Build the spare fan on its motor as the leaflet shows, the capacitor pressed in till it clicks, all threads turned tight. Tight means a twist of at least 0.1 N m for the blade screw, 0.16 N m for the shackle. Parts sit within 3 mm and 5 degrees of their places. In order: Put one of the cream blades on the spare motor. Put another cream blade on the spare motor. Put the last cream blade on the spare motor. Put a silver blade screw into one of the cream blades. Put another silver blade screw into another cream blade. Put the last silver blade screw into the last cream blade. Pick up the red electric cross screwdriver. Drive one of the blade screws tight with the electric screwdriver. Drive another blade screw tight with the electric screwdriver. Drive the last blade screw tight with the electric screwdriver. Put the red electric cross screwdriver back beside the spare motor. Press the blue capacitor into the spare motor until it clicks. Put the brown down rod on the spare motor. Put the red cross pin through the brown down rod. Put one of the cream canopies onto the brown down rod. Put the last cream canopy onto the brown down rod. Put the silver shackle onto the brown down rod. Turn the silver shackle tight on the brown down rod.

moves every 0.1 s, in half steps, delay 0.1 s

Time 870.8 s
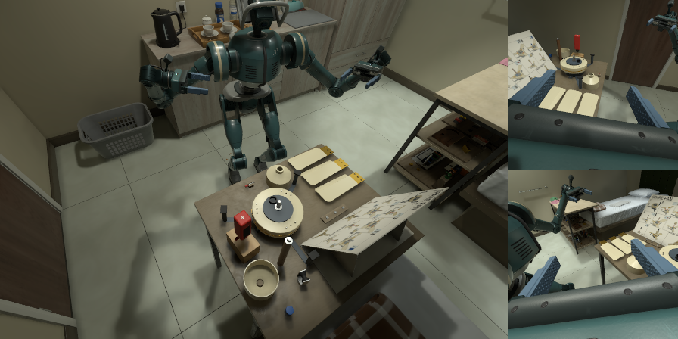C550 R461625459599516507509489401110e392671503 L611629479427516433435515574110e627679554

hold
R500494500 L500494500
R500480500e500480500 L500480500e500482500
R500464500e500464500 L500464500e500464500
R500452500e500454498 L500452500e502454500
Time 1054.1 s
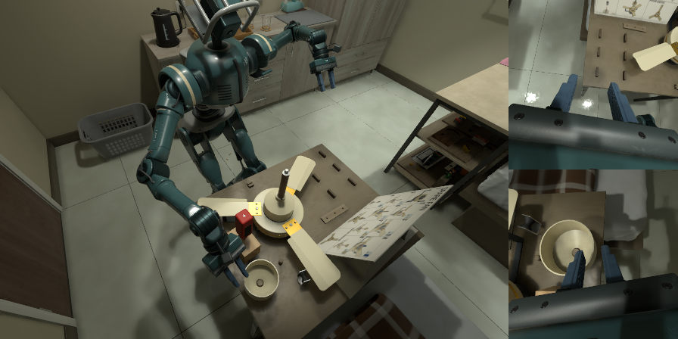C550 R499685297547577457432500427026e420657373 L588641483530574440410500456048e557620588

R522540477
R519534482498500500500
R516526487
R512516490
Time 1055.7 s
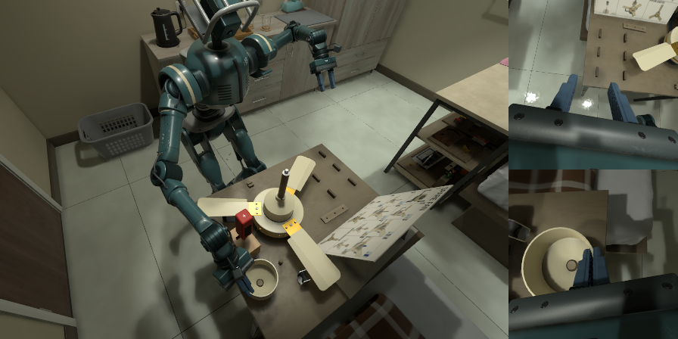C550 R505695291547577456432500427003e431658373 L588641483530574440410500456048e557620588

R500472500
R500452500
R501436504
R501420508500498500500
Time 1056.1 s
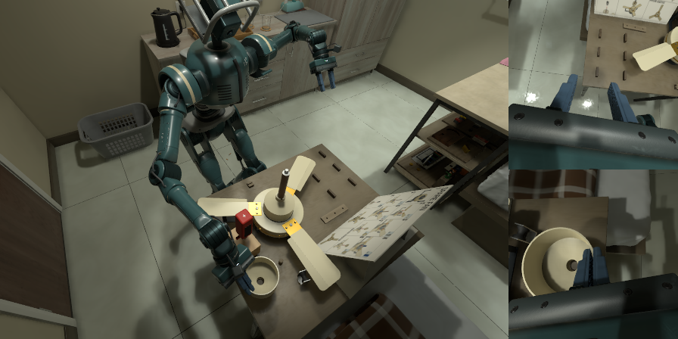C550 R505686292547577456432500427003e430655371 L588641483530574440410500456048e557620588

R504410511e502476489
R507404517502498500500
R510398521502496500500
R508396521
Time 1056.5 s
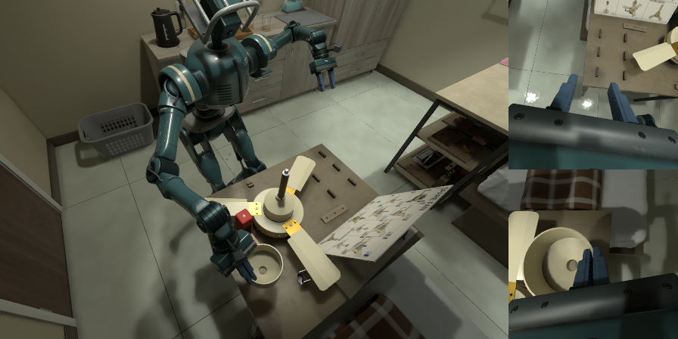C550 R506668294548577457433500425003e430651369 L588641483530574440410500456048e557620588

R506396523500496498500
R508396523500496498500
R508398521500496500500
R510396522500496500500
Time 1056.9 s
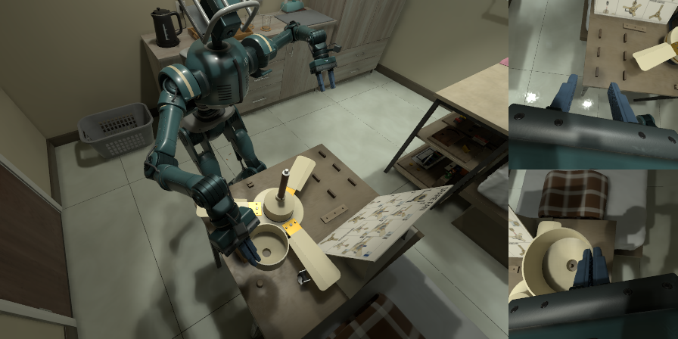C550 R508646299549576458436500424003e432642367 L588641483530574440410500456048e557620588

R508396523502496500500
R508398523502496500500
R508398523500496500500
R509402527500496500500e537444503
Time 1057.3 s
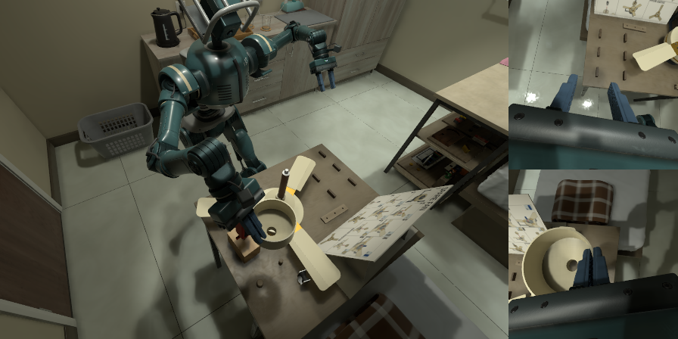C550 R510620304550577460438500421003e440627365 L588641483530574440410500456048e557620588

R512410532500494500500
R519430549500492500500
R525456567500488500500
R532480585500486498500
